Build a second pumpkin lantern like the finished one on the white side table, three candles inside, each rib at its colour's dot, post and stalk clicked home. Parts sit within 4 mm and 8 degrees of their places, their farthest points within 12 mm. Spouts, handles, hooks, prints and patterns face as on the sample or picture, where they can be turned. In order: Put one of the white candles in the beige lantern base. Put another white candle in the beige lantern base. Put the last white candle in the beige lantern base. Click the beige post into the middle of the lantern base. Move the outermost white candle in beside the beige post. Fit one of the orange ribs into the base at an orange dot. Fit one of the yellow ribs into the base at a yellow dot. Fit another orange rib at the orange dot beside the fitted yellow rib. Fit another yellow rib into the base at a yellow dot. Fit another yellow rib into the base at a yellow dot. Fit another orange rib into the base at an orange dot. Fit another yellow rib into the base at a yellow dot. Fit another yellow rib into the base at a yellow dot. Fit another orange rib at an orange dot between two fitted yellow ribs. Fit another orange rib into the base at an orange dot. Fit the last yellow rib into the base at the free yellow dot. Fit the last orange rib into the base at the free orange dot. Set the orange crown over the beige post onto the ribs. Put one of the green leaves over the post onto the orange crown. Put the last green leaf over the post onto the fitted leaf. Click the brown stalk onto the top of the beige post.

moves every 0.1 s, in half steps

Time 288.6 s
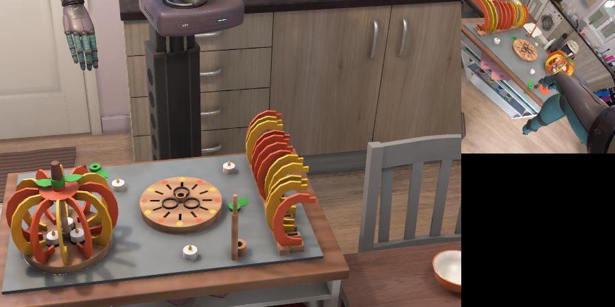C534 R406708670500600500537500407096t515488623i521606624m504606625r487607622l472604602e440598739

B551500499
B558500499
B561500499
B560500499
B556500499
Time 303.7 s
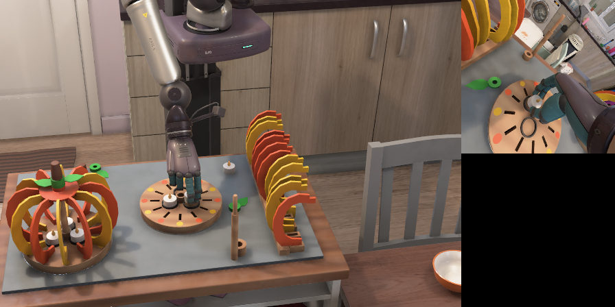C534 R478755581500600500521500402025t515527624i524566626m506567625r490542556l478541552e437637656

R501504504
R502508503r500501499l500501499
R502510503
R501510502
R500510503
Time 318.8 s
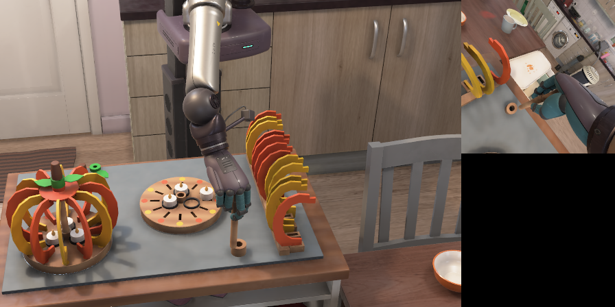C534 R503735540500600500553500415008t515535624i524558626m506557625r490540559l479540553e487639639

R453478563499506498500
R440472580499508498500r500501498l500501498
R436472591500508500500e450426553
R434472595502508499500i499493498
R432476596500506497500t501513495i499492497m500494497r499501499
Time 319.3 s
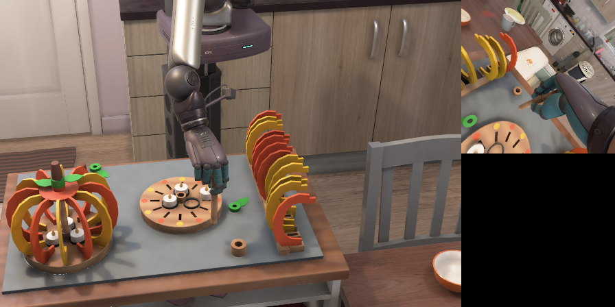C534 R491730557500600499548499412008t515535624i524558626m506557625r490542556l478541551e477623649

R432480596500506497500t501515495m500493497
R432486596500508497500i498492497e441452562
R434492595502508499500r500501500e442460559
R438506587500506500500
R447518575500506500500
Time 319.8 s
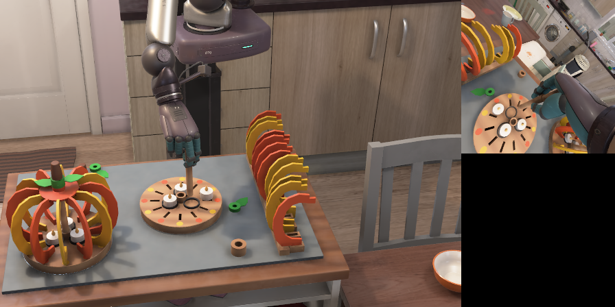C534 R476727578502600499543498410007t515535624i524557626m507557625r490543556l478541551e463612663

R464524552
R481522527
R493516510
R499510506
hold
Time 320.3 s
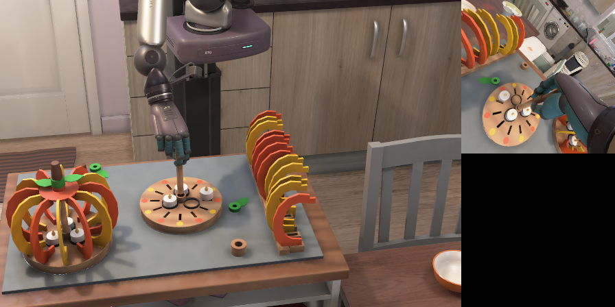C534 R471732584502600499542498409007t515535624i524557626m507557625r490543556l478541551e457613665

hold
hold
hold
R501502502
R503504500498500501500
R501506502
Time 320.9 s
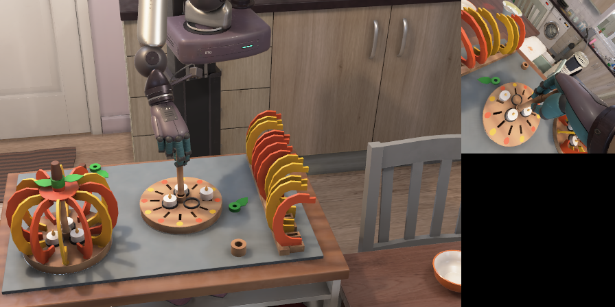C534 R471733584502600498542498409007t515535624i524557626m507557625r490543556l478541551e456613665

R501508502
R500510503
R501510502
R498508501
R501508502
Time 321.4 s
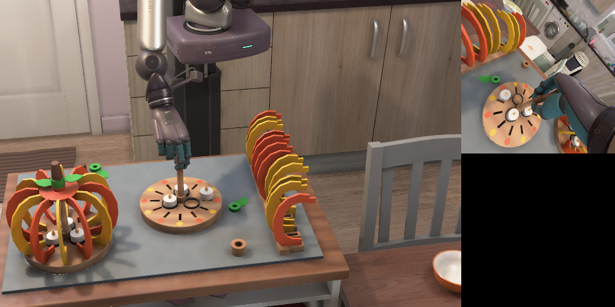C534 R471735584501600498541498409007t515535624i524557626m507557625r490543556l478541551e455615664

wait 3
R500498503
hold
R500500503
R500504503
R500508503
R498510501
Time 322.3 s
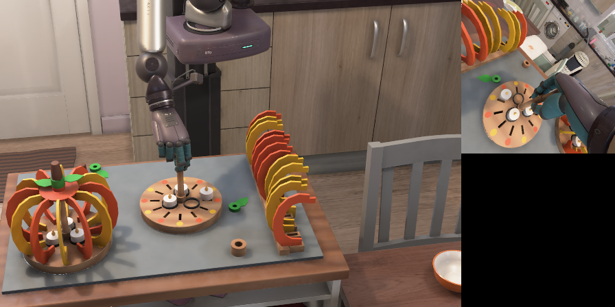C534 R471736585501600498542498409007t515535624i524557626m507557625r490543556l478541551e453616664

R498510501t502515495i498492497m499494497
R500510503
R500512503
R500516503
R500520503
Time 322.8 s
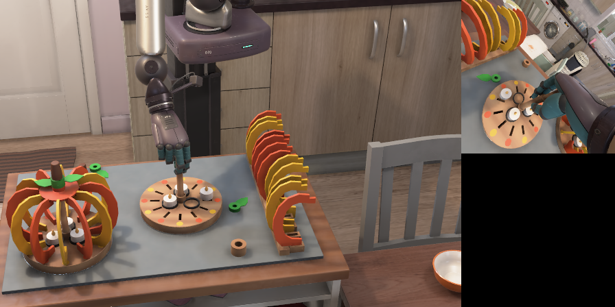C534 R471738584502600498541497409007t515535624i524557625m506556625r490543556l478541551e452617663

R501524504
R500526503
R500530503
R500530503
hold
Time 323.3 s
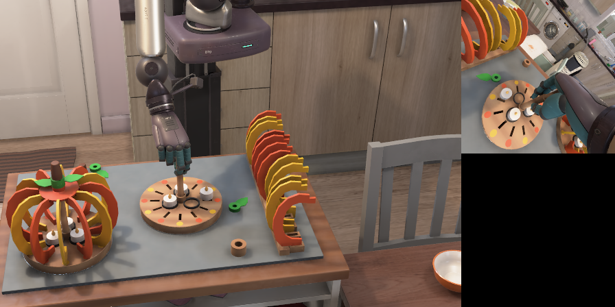C534 R471739584501600497542497409006t515535624i524556625m506555624r490543556l478541551e450619662

hold
R500522503
R500516503
R500510503
R500504503e487504502
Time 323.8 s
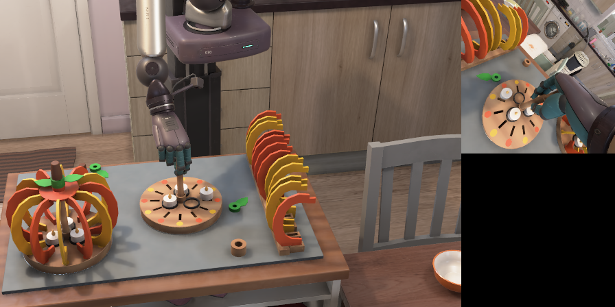C534 R471739584501600498541498409007t515534624i523556625m506555624r490543556l478541551e452618662

R500498503e489500506
R500494503e494498505
R500494503e498496504
R500494503
Rt501515495m500494497
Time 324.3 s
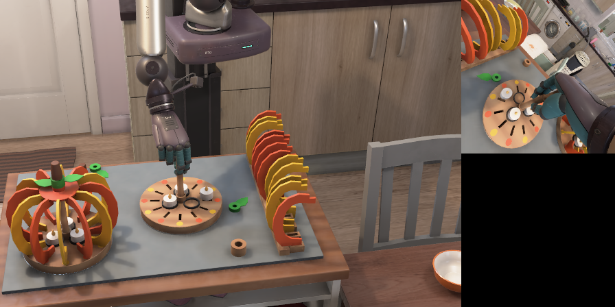C534 R471738584501600499542498409007t515535624i524557625m506556625r490543556l478541551e452617663

hold
hold
R500494503t501507498i499496499m500497499
R500492503t501500500i500500501m499500500
R500484503t500498500i500502500m500502500
R500476503t500496500i500504500m500504500
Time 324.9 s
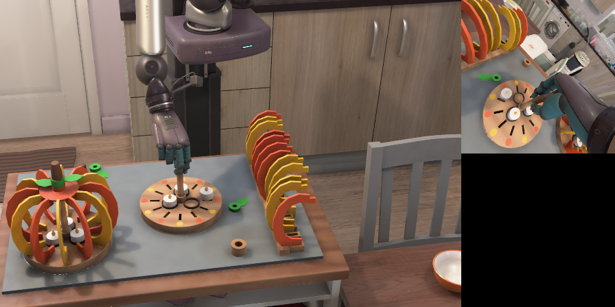C534 R471737584501600498541498409010t515533624i524559627m505557625r490543556l478541551e452617663

R501466502t500491500i500510499m501511500r500499502l500499501
R500458503i500510499r500500504l501498505
R500450503t500495500i500506499r500499504l501498505
R500444503t500499500r500498506l501498504
R501436502i500499500r500498505l500500504
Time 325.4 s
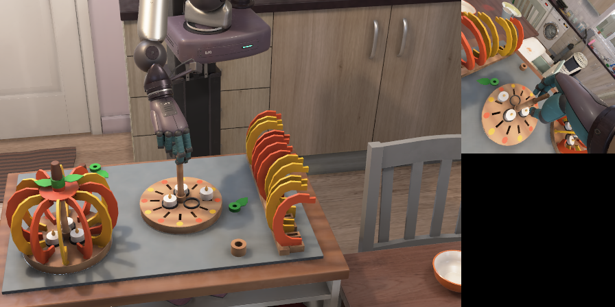C534 R471728584501600498542498409028t515525624i524568625m506568625r490542561l479539556e460610667

R501432502r500499504
R501426502l500500503e538468534
R500428503r500500502
R498448504
hold
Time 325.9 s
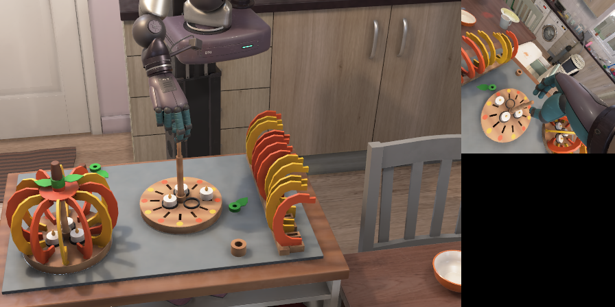C534 R471713584501600498541498409028t515525624i524568625m506568625r490540566l478539559e468604674

R500494503
hold
hold
R502474503500494500500t500494500i500506500m500506500
R504450502500486500500t500492500i500508500m500508500
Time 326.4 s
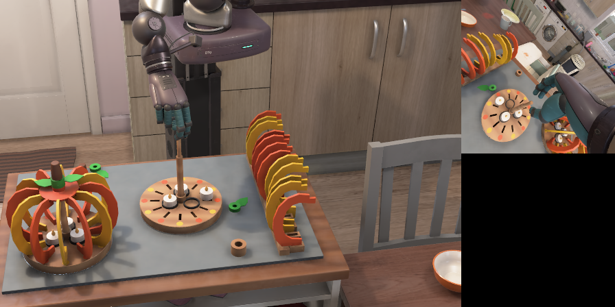C534 R471711585502600498542498409029t515525625i524569625m506569625r490540566l478539560e469603675

R510440503502474499500t500493500
R511448504502464496500
R511462504502458496500
R511474504502456496500e479510488
R514484505503456498500e477516480
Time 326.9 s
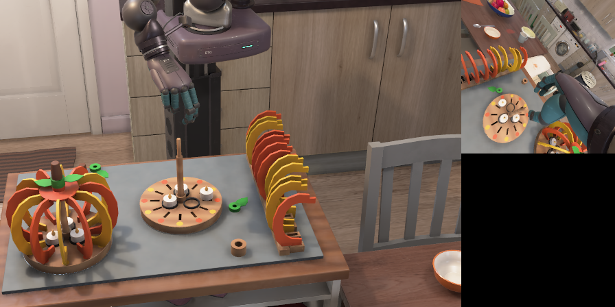C534 R473701585504600500565498424043t515518624i524576625m506576625r490540566l478539560e468603676

R512490506505456496500
R514494505505456496500
R515498506505456496500
R515502506503454498500
R514506505504454499500
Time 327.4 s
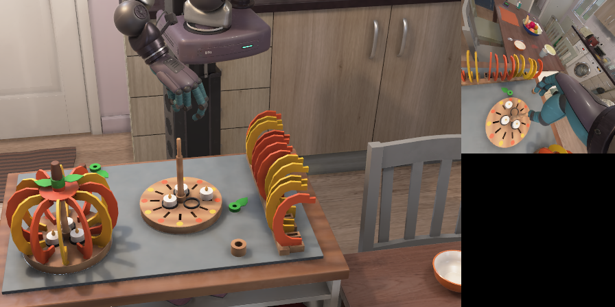C534 R477700586505600505587498451043t515518624i524576625m506576625r490540566l478539560e464607670

R514510505504456499500
R515514504504456499500
R516516505504456499500
R516518505504456499500e511536454
R515522506504456499500e525536451
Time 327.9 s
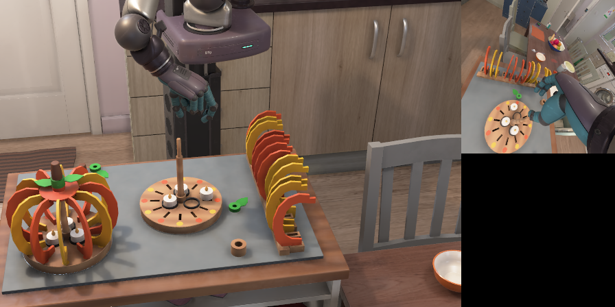C534 R480703586503599510599499484043t515518624i524576625m506576625r490540566l478539560e464614661

R516526505504456499500e537538449
R516530505506456501500e540540450
R516534505504456502500e538542451
R515540504504456502500e538546454
R516548505504456502500e541550454
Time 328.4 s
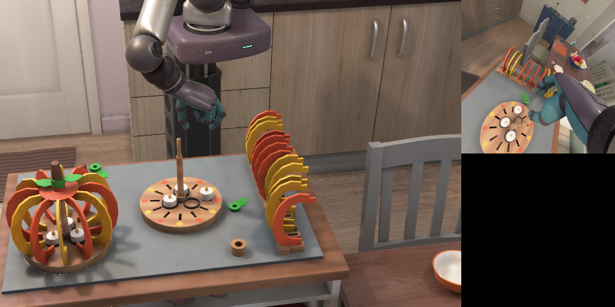C534 R483710587498599513598499518043t515518624i524576625m506576625r490540566l478539560e472623650

R516558505504456502500e542556453
R516572505504456502500e547562452
R514592505504460502500e548572451
R512610506504466502500e549580453
R506620505501478502500e537582457
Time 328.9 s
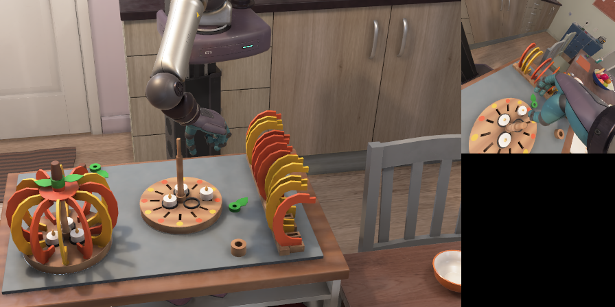C534 R486729588492599515587499549043t515518624i524576625m506576625r490540566l478539560e482638639

R504620505e519576466
R500602503
R500578503
R498544501
hold
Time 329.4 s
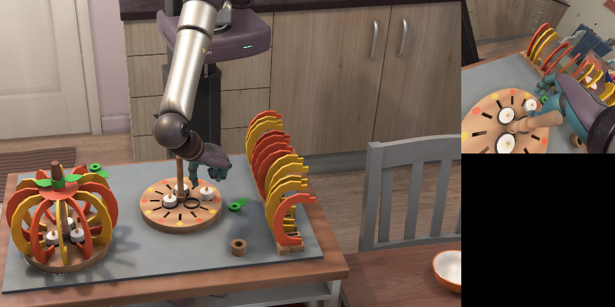C534 R487750588491598515585500553043t515518624i524576625m506576625r490540566l478539560e485651634

hold
R500498503
hold
R501500502
R501510502500498500500
R501522502
